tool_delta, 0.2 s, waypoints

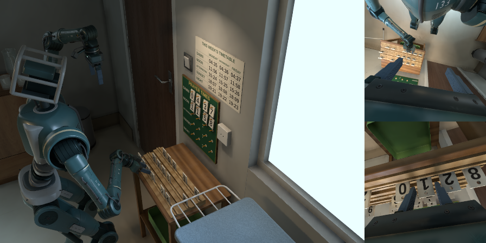R -217 1201 1351, 63 70 34, -47 0 88, 48. L -415 665 1398, 0 100 0, -50 0 86, 110. Camera 1930, -1 55 83, 100 2 0

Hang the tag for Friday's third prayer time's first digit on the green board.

R500500500500500501482 L500500500
